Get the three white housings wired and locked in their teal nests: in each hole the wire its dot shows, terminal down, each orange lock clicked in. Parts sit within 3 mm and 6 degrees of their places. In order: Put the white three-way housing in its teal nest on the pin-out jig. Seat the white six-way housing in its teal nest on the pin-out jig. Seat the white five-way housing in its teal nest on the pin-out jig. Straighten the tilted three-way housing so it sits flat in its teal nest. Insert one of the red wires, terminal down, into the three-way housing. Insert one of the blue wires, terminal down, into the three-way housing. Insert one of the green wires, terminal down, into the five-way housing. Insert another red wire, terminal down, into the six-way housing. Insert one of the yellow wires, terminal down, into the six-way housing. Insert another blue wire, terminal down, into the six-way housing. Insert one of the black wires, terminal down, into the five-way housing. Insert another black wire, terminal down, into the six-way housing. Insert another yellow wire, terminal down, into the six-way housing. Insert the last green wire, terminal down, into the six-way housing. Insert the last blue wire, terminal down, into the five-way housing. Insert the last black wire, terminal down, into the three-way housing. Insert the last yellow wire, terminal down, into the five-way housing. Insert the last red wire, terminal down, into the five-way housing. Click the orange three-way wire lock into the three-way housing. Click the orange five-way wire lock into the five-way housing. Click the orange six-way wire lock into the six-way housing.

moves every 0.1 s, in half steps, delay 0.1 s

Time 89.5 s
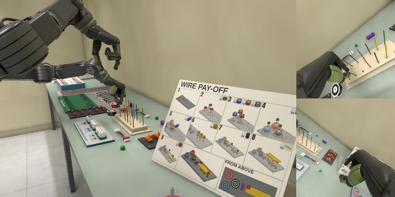C515 R469529460500600500590500543020t515522624i515571625m507544574r490540566l479540559e438506378 L462585557504600500409503458000t515463625i516448626m506456572r490460564l479461559e364545569

Lr500499498l500500498
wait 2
L498478501
L497458499
L496450495
L494454491
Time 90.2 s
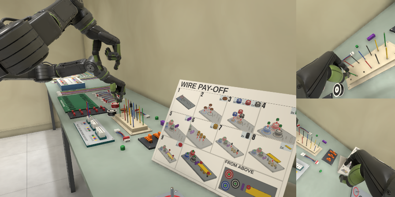C515 R469529460500600500590500543020t515522624i515571625m507544574r490540566l479540559e438506378 L462579557504600500410504458000t515463625i516448626m506456571r490459563l479461557e364543569

L487462484
L478472472
L468482459
L460488445
L448494426498500501500t501495499m500500499e491498506
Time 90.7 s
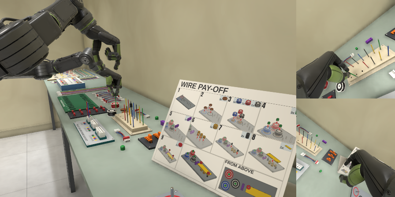C515 R469529460500600500590500543020t515522624i515571625m507544574r490540566l479540559e438506378 L458572551504600500409504458000t515463625i516448626m506456571r490459563l479461557e363541570

L439498415
L437502420
L442506431
L452508451
L461512468
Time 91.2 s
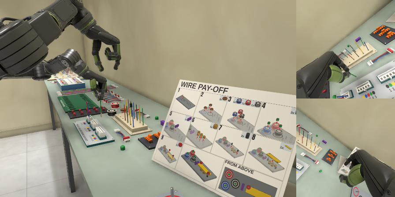C515 R469529460500600500590500543020t515522624i515571625m507544574r490540566l479540559e438506378 L441572529504600500409504458000t515462625i516448626m506456570r490459563l479461557e361543571

L469512482
L477508490
L487504495
hold
hold
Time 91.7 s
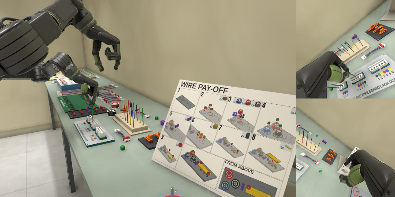C515 R469529460500600500590500543020t515522624i515571625m507544574r490540566l479540559e438506378 L435575525504600499410503458000t515462625i516448626m506456570r490459563l479461557e360544572

hold
L497498497500500496500
L494500496501500493500
L495504498502500495500
L498506501
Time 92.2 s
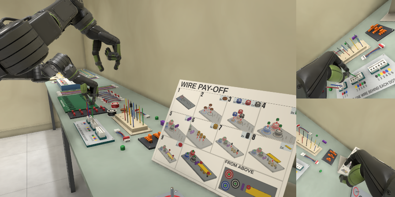C515 R469529460500600500590500543020t515522624i515571625m507544574r490540566l479540559e438506378 L435575525507600500410506458000t515462625i516448626m506456570r490459563l479461557e359545572

L498510501e495500504
L498512501
L498506501
hold
hold
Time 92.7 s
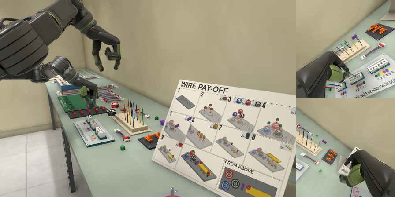C515 R469529460500600500590500543020t515522624i515571625m507544574r490540566l479540559e438506378 L435578525507600500410507458000t515462625i516448626m506456570r490459563l479461557e359545572

L497498499
L497500499t501497499
L497512499t500499500i500501500
L497524499t500501500i500499500
L498520501t500503500i500497500
L498508501t500505500i499494500
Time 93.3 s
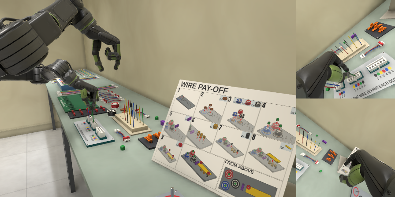C515 R469529460500600500590500543020t515522624i515571625m507544574r490540566l479540559e438506378 L435581525507600500410507458000t514464625i517449626m506456570r490459563l479461557e358547572

L498498501t501508499i498485499m500500502r500500502l500500501
L497488499i498486500m500500503l500500502
L499470498t500501500i499493499
L502458499i500499500m500500502r500500502l500500502
L511460506
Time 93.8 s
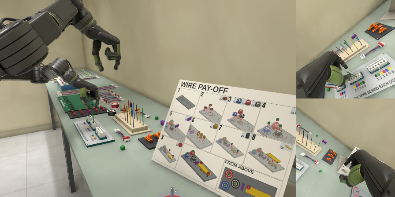C515 R469529460500600500590500543020t515522624i515571625m507544574r490540566l479540559e438506378 L435577525507600500410507458008t515470625i515437626m506456573r490459565l479461559e359545572

L528470515i500501500r500501501
L547482524
L567490531e523486488
L585494539500500500500
L593496542499500503500
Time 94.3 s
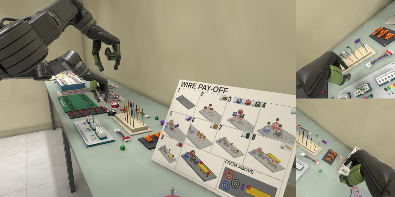C515 R469529460500600500590500543020t515522624i515571625m507544574r490540566l479540559e438506378 L451572532506600500410506458007t515469625i515438626m507456574r490460566l478461560e365542569

L583502540
L567506533
L548512523
L533520517
L520532511
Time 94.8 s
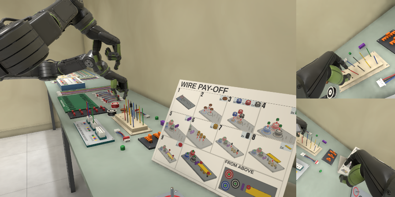C515 R469529460500600500590500543020t515522624i515571625m507544574r490540566l479540559e438506378 L468576540505600500409504458007t515469625i515438626m507456574r490460566l478461560e374542562

L509540505
L501542502
L498532501e499512498
L498516501e500502500
hold
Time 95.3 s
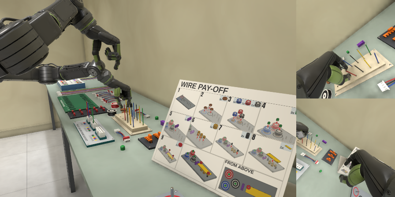C515 R469529460500600500590500543020t515522624i515571625m507544574r490540566l479540559e438506378 L470585540505600500410505458007t515469625i515438626m507456574r490460566l478461560e374546561

L496498500
hold
Lt501494500i501506500
hold
Lt500494500i501506500
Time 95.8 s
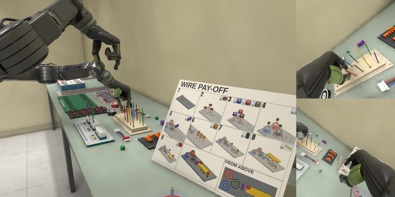C515 R469529460500600500590500543020t515522624i515571625m507544574r490540566l479540559e438506378 L470585540506600500410505458001t515465625i516442626m506456574r490460566l478461560e373546561

Lt500495500i501506500
Lt500495500i501506500
Lt500497499i500504499
Lt500497498i500504498m500500499r500500499l501500499
Li500502499m500500498r500499498l501500498
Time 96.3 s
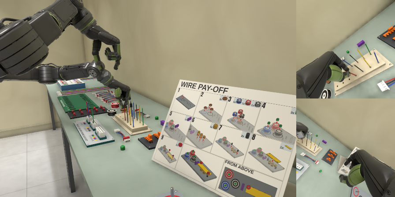C515 R469529460500600500590500543020t515522624i515571625m507544574r490540566l479540559e438506378 L470585540505600500410505458000t515463625i517448626m506456574r490460566l479461559e373546561

Lm500500497
Lr500500498l500500498
hold
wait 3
L496498502
hold
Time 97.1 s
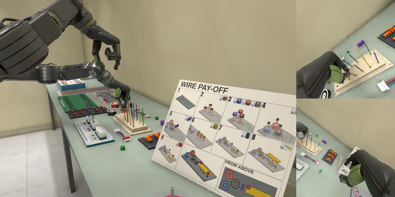C515 R469529460500600500590500543020t515522624i515571625m507544574r490540566l479540559e438506378 L470585540505600500410505458000t515463625i517449625m507456571r491460563l479461557e373546561

hold
hold
L497474499
L497452499
L496446495
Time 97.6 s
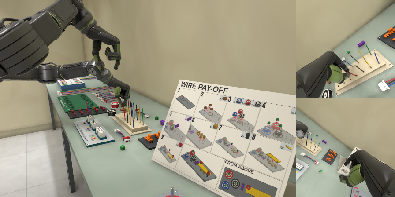C515 R469529460500600500590500543020t515522624i515571625m507544574r490540566l479540559e438506378 L469580540506600500410505458000t515463625i517449625m507456571r491460563l479461557e374543562

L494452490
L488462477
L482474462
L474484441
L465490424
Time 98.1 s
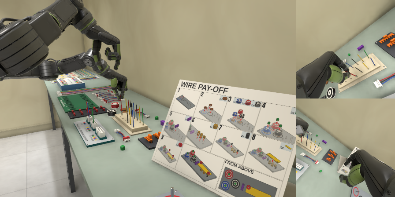C515 R469529460500600500590500543020t515522624i515571625m507544574r490540566l479540559e438506378 L466571532506600500410505458000t515463625i517449625m507456571r491460563l479461557e375540561

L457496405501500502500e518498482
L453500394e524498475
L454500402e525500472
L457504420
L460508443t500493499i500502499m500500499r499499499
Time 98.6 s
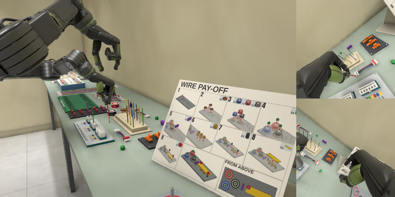C515 R469529460500600500590500543020t515522624i515571625m507544574r490540566l479540559e438506378 L454572506505600501410505457000t515462624i517450625m507456571r491460563l479461557e380541555

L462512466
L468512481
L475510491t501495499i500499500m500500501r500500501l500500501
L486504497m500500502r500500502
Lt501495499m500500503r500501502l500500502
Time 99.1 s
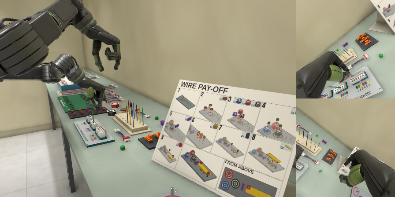C515 R469529460500600500590500543020t515522624i515571625m507544574r490540566l479540559e438506378 L446575501505600500410505457000t514461625i517450625m507456571r490459563l479461557e380543554

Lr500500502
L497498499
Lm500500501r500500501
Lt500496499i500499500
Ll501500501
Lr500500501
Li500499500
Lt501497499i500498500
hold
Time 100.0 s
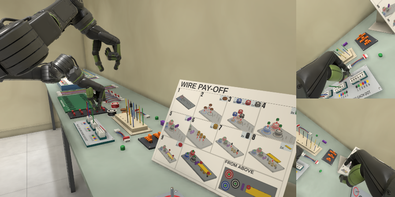C515 R469529460500600500590500543020t515522624i515571625m507544574r490540566l479540559e438506378 L446575501505600500410504458000t514461625i518450625m506456574r490460566l479461559e381543554

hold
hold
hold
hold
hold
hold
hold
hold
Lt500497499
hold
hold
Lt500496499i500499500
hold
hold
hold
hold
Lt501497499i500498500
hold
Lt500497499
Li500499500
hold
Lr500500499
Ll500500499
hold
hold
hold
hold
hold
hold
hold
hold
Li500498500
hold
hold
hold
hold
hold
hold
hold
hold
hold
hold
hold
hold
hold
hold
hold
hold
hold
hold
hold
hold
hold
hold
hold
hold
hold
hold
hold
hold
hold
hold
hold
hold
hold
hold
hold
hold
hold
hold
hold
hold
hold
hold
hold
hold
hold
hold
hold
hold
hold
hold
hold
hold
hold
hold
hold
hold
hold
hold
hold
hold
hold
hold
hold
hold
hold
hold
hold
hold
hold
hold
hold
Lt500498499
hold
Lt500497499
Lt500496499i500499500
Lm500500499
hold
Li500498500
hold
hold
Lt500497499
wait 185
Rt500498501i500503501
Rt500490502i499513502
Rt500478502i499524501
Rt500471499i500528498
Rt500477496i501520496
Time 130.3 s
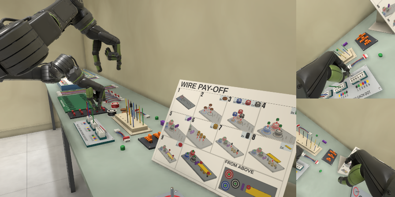C515 R469529460500600500590500543047t515506627i514591627m507544574r490540566l479540559e438506378 L446575501505600500410504458000t514461624i518450625m507456573r490460565l479461559e381543554

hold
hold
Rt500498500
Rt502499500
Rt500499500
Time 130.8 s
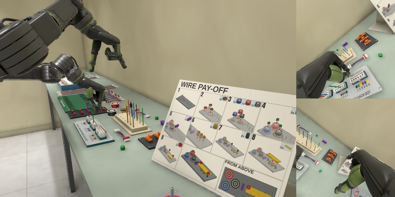C515 R469529460500600500590500543070t515488623i515603625m507544574r490540566l479540559e438506378 L446575501505600500410504458000t514461624i518450625m507456573r490460565l479461559e381543554

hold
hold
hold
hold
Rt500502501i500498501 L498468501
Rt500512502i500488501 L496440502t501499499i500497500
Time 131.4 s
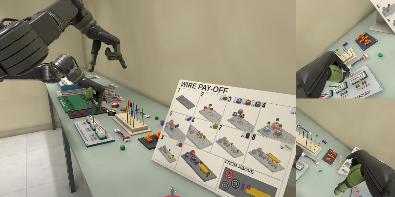C515 R469529460500600500590500543070t515488623i515602625m507544574r490540566l479540559e438506378 L446572501505600500410504458000t514461624i518450625m507456573r490460565l479461559e381542554

Rt500511501 L495434504t500504500i499491501m500500501
Rt500512500i500490496 L494442507t500508500i499487501r500500501l500500501e502464504
Rt500509495i500491488 L493450514498500501500t500509500i498485501
R495500504t500511489i501489482 L488456522499500503500t500506500i498492499
R490514519t501512483i501490486 L483464533t501502500
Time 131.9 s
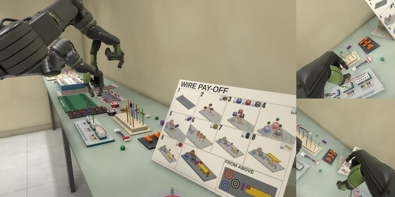C515 R469529460500600500590500543040t515508620i516581614m507544574r490540566l479540559e438506378 L445558504504600500410503458009t514470624i516436626m507456574r490460566l478461560e381534555

R484530535t501511487i501490494 L482470540e475474529
R481538544t501512492i501490499 L478476548t500499500e465466536
R480540547t501510497i502488500 L474480554499500503500t500499500e461480537
R480540547t501511499i501489500 L469488562e456500540
R481540544i501495500 L467492572e446506543
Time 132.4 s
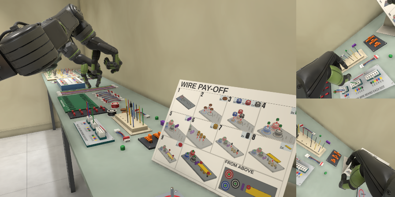C515 R465539471500600500590500543014t517525606i518564608m507544574r490540566l479540559e441508386 L439552517502600500410502457008t515470624i515436626m507456574r490460566l478461560e371529565

R481542544i500496500 L459496590499498503500e425506554
R479542545t500506500 L452498604t500499500
R479538545t500496500i501497499m500500499r500500499 L453496601499500503500
R481540544t500499500i500499500m499500500r500500499 L458498588
R483542544t501500500i500499500r500500499 L471500561
